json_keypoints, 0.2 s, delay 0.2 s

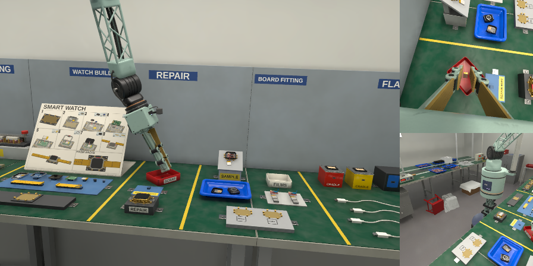R 518 612 65, 44 0 -90, 0 -100 0, 23. Base. Camera 749 -427 432, -9 97 -22, 99 10 4
{"arm": {"points": [465.6, 611.3, 172.8, 518.5, 633.1, 65.1, 518.3, 590.0, 64.9]}, "base": [0.0, 0.0, 0.000]}

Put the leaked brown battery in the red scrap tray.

{"arm": {"points": [465.2, 610.9, 185.3, 517.9, 632.3, 77.4, 517.6, 589.1, 77.4]}, "base": [0.1, 0.0, 0.000]}
